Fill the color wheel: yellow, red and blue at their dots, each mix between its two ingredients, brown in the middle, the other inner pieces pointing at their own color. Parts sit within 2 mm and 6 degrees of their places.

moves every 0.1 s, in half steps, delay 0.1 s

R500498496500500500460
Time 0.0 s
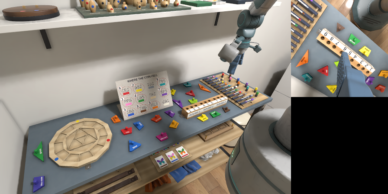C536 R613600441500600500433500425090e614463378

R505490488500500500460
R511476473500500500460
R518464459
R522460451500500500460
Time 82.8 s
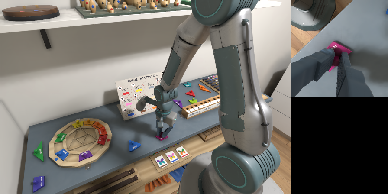C536 R519655388497600501415497552011e545505349

R472450491500454500500
R455464486500438500500
R445476483500428500500
R443486481500426500500
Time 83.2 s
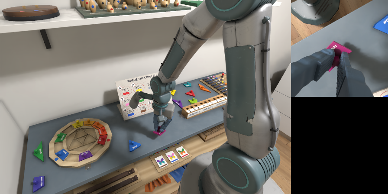C536 R514646386497600501403497525011e546503343

R445492481498426502500
R447496481498426502500
R449498481498426502500
R451498484500426502500
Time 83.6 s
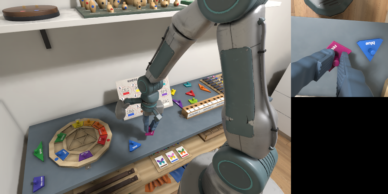C536 R502645382497600499404497471011e541503342

R453498484498426502500
R455498484498426500500
R455498486500426500500
R455498484500426502500
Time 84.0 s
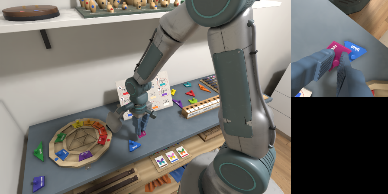C536 R491645379498600498434497425011e536505342

R455498486498426502500
R457498486498426500500
R457498486498426500500
R455498486500426502500
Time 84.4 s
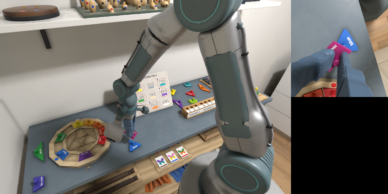C536 R481645376500600497491497400011e529508341

R455498486500426502500
R455498484500426500500
R453498486498426500500
R453498484498426500500
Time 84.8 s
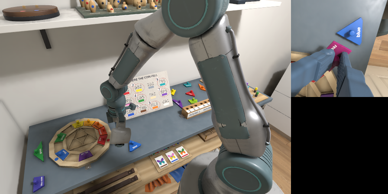C536 R472645373502600497538497408011e524510341

R451498486500426502500
R449498483500426502500
R445500483500426502500
R443502483500430500500
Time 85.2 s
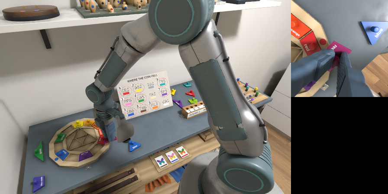C536 R461645369503600498581497441011e518513339

R445506483500436500500
R453514486500444502500
R465522488500456502500
R482528493500476502500
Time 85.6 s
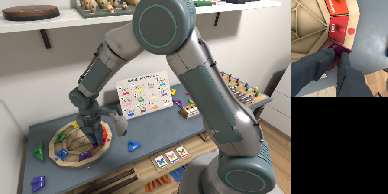C536 R448648366504600500599496490011e508518338

R496528498500492500500
R502518500
hold
R504498500500500502500
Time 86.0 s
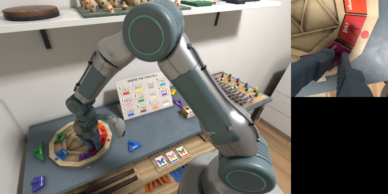C536 R446653365504600500600496497011e506521339

R504496500
hold
hold
hold
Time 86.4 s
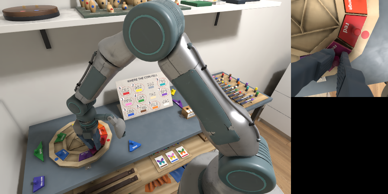C536 R446653365503600500600497497011e506521339

hold
R504498502
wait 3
R506498500500508500500
R508500502500514500500
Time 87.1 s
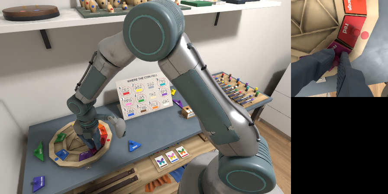C536 R447653365503600500600497496011e506521339

R506504502
R504506500
R502508500
R502510500
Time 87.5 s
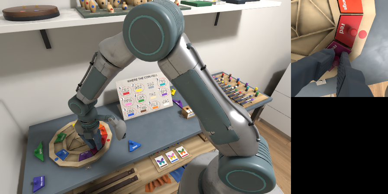C536 R447654366503600500600497491011e506521340

R502510500
R504508500
hold
R502500500
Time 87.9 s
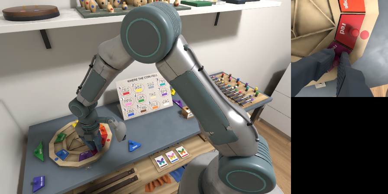C536 R447656366503600500600497491011e505522340

hold
hold
R502500500500500500511
hold
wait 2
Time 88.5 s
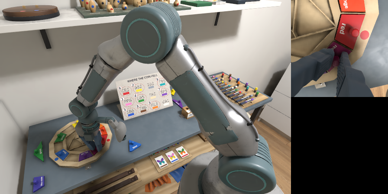C536 R447656366504600500600496491019e504522340

R502488500
R504464500
R493448490500502500500
R469446472498502500500
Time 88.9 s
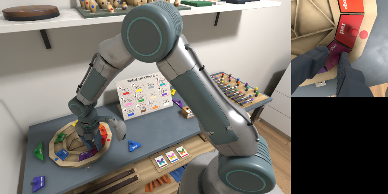C536 R447652366503600500600497491022e507519339

R442460455496504500500
R425478442496504502500
R417492434496506502500
R415496432494506502500
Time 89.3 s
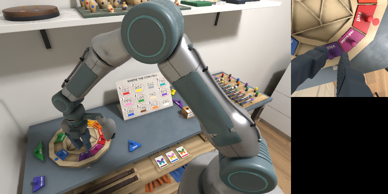C536 R434645355503600497599496488022e502522333

R415496434494506502500
R415498434494506502500
R415500434494506504500
R415500434492506504500
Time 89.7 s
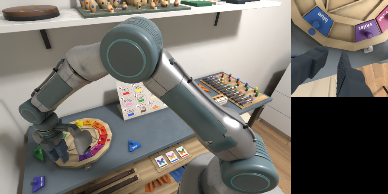C536 R416645341503600494599496483022e491531328

R423502438
R434508449496504502500
R452512462
R471516477498502504500
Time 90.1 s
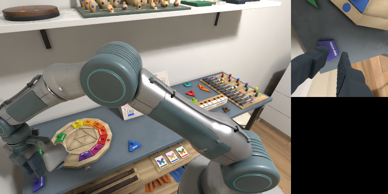C536 R400647329503599490598495480022e483542324

R487512489
R498506498498500502500
R502498500
hold
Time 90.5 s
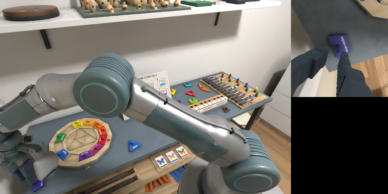C536 R397649326502599489598496480022e481544323

R502496500
R502506500
R504526498
R504538498
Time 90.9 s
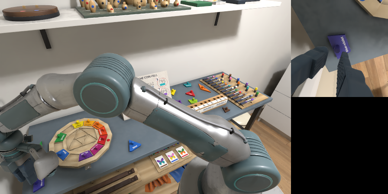C536 R397651326502599489598496480022e481545323

R504538498
R504524500
hold
hold
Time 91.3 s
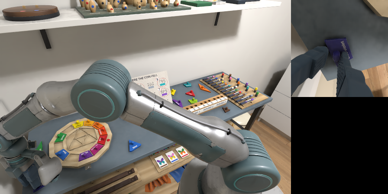C536 R397658326502599489598496480022e479547323

R502498500
hold
R502498500500500500487
hold
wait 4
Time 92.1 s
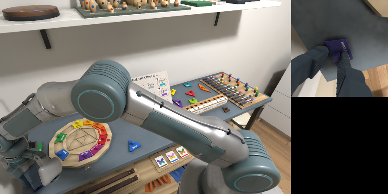C536 R397658326502599489598496480022e479548323

hold
hold
hold
R504500500500500502497
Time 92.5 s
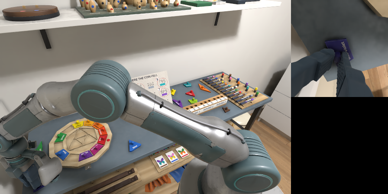C536 R397658326502599489598496480011e479548323

R504488500
R504468500500500500500
R510448506500490500500
R521438519500474500500
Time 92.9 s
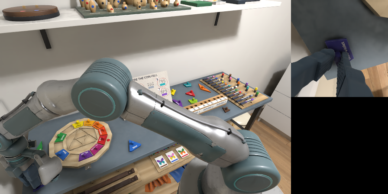C536 R397655326501599489598497480011e480546323

R538446536500456500500
R553462553500440500500
R561480559498432500500
R561490561500430498500
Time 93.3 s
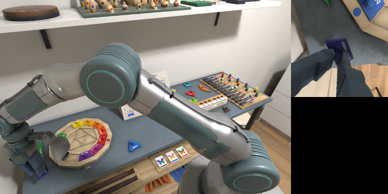C536 R404645333504599490599497510011e486538326

R561498559500430498500
R559500557500434500500
R555510553500442500500
R548520546502452500500
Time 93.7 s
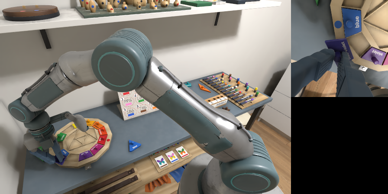C536 R416645346508599493582497557011e491533332

R534528532502468498500
R517528515
R506522504
R502510500
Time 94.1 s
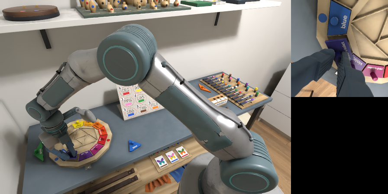C536 R423650353510599495566497575011e492532334

hold
hold
hold
R502502500500502500500
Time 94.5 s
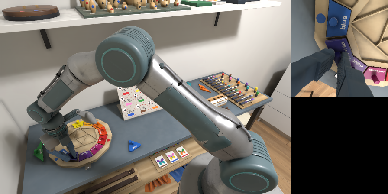C536 R423652353510599496566496575011e491533335

R504508500
R504512500500502500500
R502510500
R502510500
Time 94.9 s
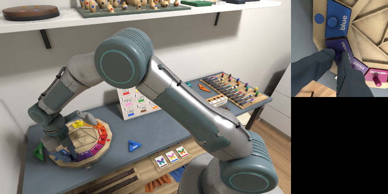C536 R423654353511599496567496574011e491534335

R502508500
R504504500
hold
hold
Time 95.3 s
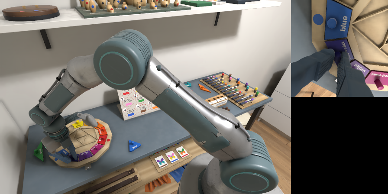C536 R423656353510599496567496574011e490535335

R502500500500500500511
hold
hold
hold
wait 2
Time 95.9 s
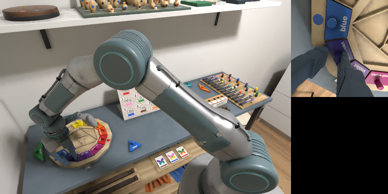C536 R423656353510599496567496574022e490535335

R504486500
R504464502
R519446513498512500500
R547444530498530500500
R574452552498546500500
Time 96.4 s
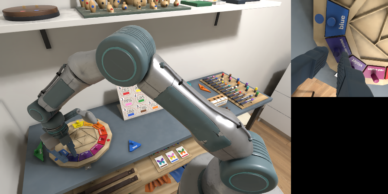C536 R424650354510599495569496572022e493532335

R593460565498556500500
R603468571498560498500
R607474573496560498500
R607478573496558498500
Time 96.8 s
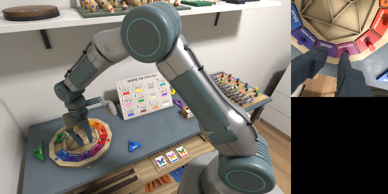C536 R445641369507599489594498535022e510519343

R606482575498558498500
R604484575498558498500
R604484575496558498500
R606486575496558498500
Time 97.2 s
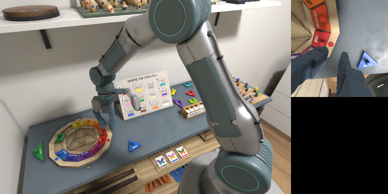C536 R464638383502599485600498498022e521514348

R606486575498558498500
R604486575498558500500
R604486575498558500500
R604488577498558500500
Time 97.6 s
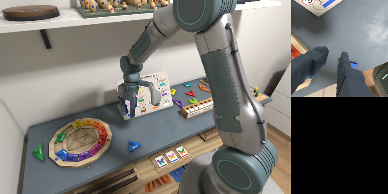C536 R489635401493598483587497451022e538510355

R604488577500558500500
R604488577500558500500
R602488579500558500500
R602488581500558500500
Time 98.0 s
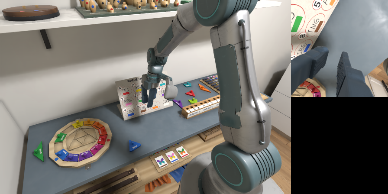C536 R511633418485598486559497419022e549509361

R602490581500558500500
R600490583500558500500
R598492585500558500500
R592496591500556502500
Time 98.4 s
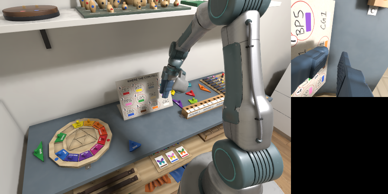C536 R530631434480598491525497403022e557511365

R587502598502556502500
R579508606502556500500
R573512610502554500500
R564518613504554500500
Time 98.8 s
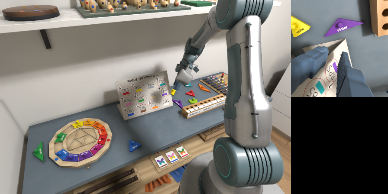C536 R550632457476597501478496402022e567519379

R562522615504554500500
R558524617504554500500
R556526617504552500500
R552528615504552500500
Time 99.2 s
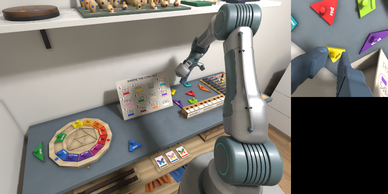C536 R562636479477597510446496416022e571529389

R549532609506550500500
R543534594506544500500
R536532574506536500500
R523526553504528500500
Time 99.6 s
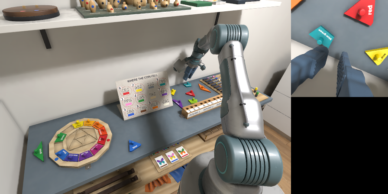C536 R573643502481597518420496440022e576546401

R512518535504518500500
R505510518504508498500
hold
R498498500502500500500
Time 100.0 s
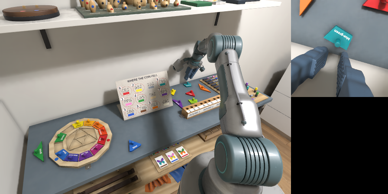C536 R576648510484596522412496452022e577555406

hold
hold
R500518496
R500536496
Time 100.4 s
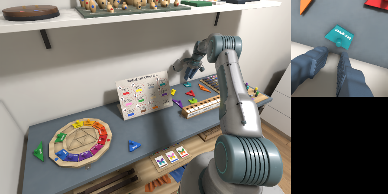C536 R576648511484596523412497452022e577556406

R500542496
R500532498
R500516496
R500504496
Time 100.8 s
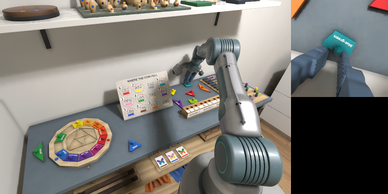C536 R576656510484596522412496452022e577559408

hold
hold
R500498498500500500487
hold
hold
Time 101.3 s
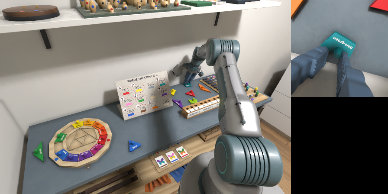C536 R576657510484596522412496452022e577560408

hold
R500500496
hold
R498490496
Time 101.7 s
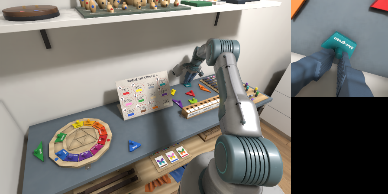C536 R577657511484596522412496452011e577560408

R498472496
R493454484500498500500
R484444461500490500500
R469440432502482500500
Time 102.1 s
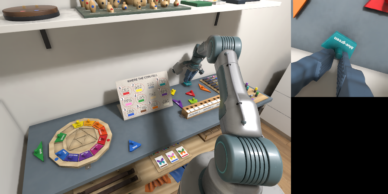C536 R575650507483596522414496450011e576552404

R457440406500476500500
R445442389500472500500
R442450385498470500500
R440456383498470500500
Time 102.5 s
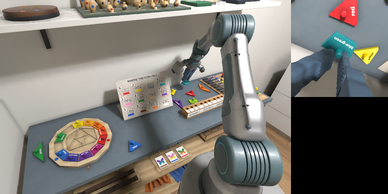C536 R564639486480596520425498434011e572530390

R436462383498472500500
R432466382498472502500
R426472386498472502500
R417476392496472502500
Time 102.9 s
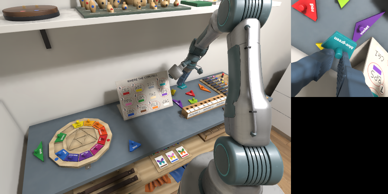C536 R552633465477596516438498422011e568518378

R409482399496470500500
R398490407498470500500
R392496415498470500500
R388500420498472502500
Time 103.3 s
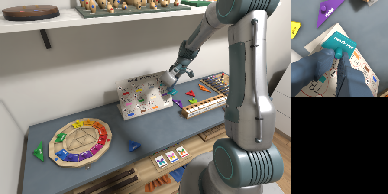C536 R533630444475596510455498411011e561510365

R386502426498472502500
R383504428498470502500
R381504430498470502500
R381504430498470502500
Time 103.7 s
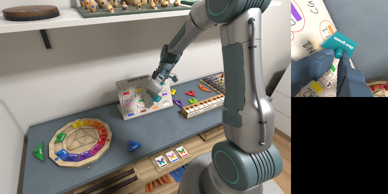C536 R509631429473596504475497403011e552508358

R381506432500472502500
R381506432500472502500
R379506432500470502500
R379506432498470502500
